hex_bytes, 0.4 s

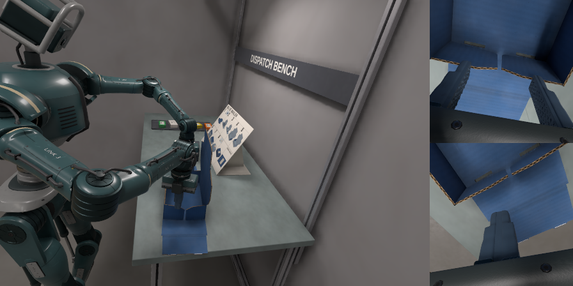R -54 544 643, 0 100 -2, 99 0 -13, 0. L -67 568 927, -1 100 0, -99 -1 -14, 72. Base. Camera 648, 6 41 91, 99 -14 0

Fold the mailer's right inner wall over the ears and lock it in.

66592585E7FC804B8FFFF7FF80680088680F80459E800800800
